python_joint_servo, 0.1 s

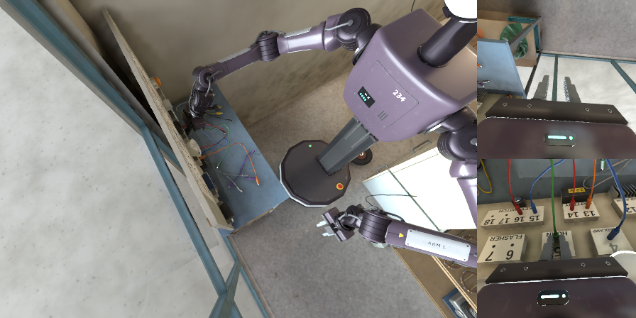R joints 50 43 -36 64 -61 -35 77, 684 -369 218, 51 0 -86, -1 100 0, 11. L joints 57 73 -80 123 -63 -32 131, 405 270 166, 30 0 -95, 0 100 0, 30. Torso joints 859. Base. Camera 677 137 1125, -12 -29 -95, -87 50 -4
right.servo_j([0.866, 0.751, -0.628, 1.121, -1.057, -0.610, 1.351])
right.gripper.move(0.011)
left.servo_j([0.997, 1.268, -1.402, 2.148, -1.093, -0.556, 2.289])
left.gripper.move(0.030)
torso.move(0.859)
base.move(0.000, 0.000, 0.000)

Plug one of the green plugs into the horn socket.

right.servo_j([0.883, 0.731, -0.637, 1.082, -1.019, -0.607, 1.322])
right.gripper.move(0.000)
left.servo_j([0.998, 1.262, -1.401, 2.141, -1.095, -0.553, 2.289])
